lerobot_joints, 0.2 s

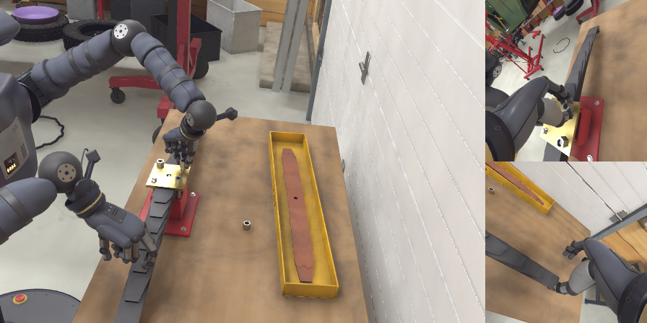R joints 96 70 -73 121 -105 85 -129, 493 -287 200, 0 0 -100, 100 0 0, 61, tips 15 9 125, 24 85 126, 6 85 126, -10 40 66, -22 39 60. L joints 125 7 -136 74 134 -105 173, 519 150 155, 0 0 -100, 64 -77 0, 11, tips 15 -33 124, 24 -57 125, 6 -60 126, -10 -43 56, -22 -42 51. Torso joints 595. Base. Camera 731 -982 892, -4 85 -53, 99 10 8
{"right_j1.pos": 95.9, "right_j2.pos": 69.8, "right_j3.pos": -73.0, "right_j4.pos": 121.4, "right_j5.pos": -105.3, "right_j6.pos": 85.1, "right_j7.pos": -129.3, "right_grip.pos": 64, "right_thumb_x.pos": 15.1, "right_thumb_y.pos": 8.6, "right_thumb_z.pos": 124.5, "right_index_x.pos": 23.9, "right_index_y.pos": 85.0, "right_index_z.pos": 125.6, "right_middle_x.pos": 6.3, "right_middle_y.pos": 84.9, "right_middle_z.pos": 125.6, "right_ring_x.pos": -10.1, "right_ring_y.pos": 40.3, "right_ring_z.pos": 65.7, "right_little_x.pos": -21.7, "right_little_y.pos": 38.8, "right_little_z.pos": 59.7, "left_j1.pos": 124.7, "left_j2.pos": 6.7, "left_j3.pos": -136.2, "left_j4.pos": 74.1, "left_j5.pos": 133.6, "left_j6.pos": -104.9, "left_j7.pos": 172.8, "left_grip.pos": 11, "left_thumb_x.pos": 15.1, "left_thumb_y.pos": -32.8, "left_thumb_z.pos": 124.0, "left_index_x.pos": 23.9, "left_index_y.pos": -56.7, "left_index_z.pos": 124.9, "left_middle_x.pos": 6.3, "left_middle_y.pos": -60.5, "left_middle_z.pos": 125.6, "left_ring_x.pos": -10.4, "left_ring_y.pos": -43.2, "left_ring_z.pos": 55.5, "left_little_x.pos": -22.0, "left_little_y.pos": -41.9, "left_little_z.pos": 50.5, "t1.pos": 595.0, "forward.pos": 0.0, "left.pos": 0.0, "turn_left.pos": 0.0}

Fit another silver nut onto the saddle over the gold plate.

{"right_j1.pos": 95.9, "right_j2.pos": 69.9, "right_j3.pos": -72.9, "right_j4.pos": 121.5, "right_j5.pos": -105.3, "right_j6.pos": 85.0, "right_j7.pos": -129.3, "right_grip.pos": 64, "right_thumb_x.pos": 15.2, "right_thumb_y.pos": 8.8, "right_thumb_z.pos": 124.5, "right_index_x.pos": 23.7, "right_index_y.pos": 84.5, "right_index_z.pos": 125.6, "right_middle_x.pos": 6.3, "right_middle_y.pos": 84.7, "right_middle_z.pos": 125.6, "right_ring_x.pos": -10.2, "right_ring_y.pos": 40.3, "right_ring_z.pos": 65.7, "right_little_x.pos": -21.0, "right_little_y.pos": 38.9, "right_little_z.pos": 59.1, "left_j1.pos": 124.8, "left_j2.pos": 6.2, "left_j3.pos": -137.2, "left_j4.pos": 74.5, "left_j5.pos": 134.3, "left_j6.pos": -103.8, "left_j7.pos": 172.7, "left_grip.pos": 0, "left_thumb_x.pos": 15.1, "left_thumb_y.pos": -45.2, "left_thumb_z.pos": 120.0, "left_index_x.pos": 23.0, "left_index_y.pos": -53.2, "left_index_z.pos": 123.7, "left_middle_x.pos": 5.9, "left_middle_y.pos": -51.5, "left_middle_z.pos": 121.6, "left_ring_x.pos": -10.6, "left_ring_y.pos": -43.5, "left_ring_z.pos": 55.4, "left_little_x.pos": -21.6, "left_little_y.pos": -41.9, "left_little_z.pos": 50.5, "t1.pos": 595.2, "forward.pos": 0.0, "left.pos": 0.0, "turn_left.pos": 0.0}
